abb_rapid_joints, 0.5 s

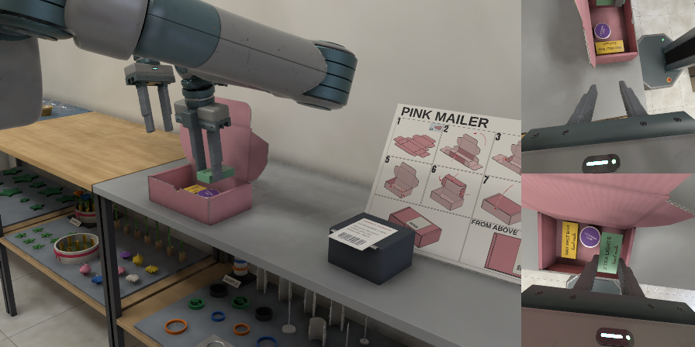R joints 71 25 -90 116 -117 91 -89, 516 -52 100, 13 0 -99, 0 -100 0, 41. L joints 91 47 -109 98 111 -61 -46, 582 209 149, -13 -37 -92, -99 0 14, 49. Torso joints 760. Base. Camera -244 -877 492, 71 62 -33, 66 -75 1
T_ROB_R: MoveAbsJ [71.2,24.8,-89.7,115.8,-116.6,90.7,-89.5], vmax, fine, tool0;
T_ROB_R: g_MoveTo 40.9;
T_ROB_L: MoveAbsJ [91.4,47.3,-108.7,98.1,110.9,-61.4,-46.4], vmax, fine, tool0;
T_ROB_L: g_MoveTo 49.5;
Set_torso [760.1];
Set_base [0.0,0.0,0.0];

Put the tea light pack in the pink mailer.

T_ROB_R: MoveAbsJ [67.0,24.4,-92.6,110.8,-121.9,86.1,-92.1], vmax, fine, tool0;
T_ROB_R: g_MoveTo 38.7;
Set_base [0.0,0.1,0.0];
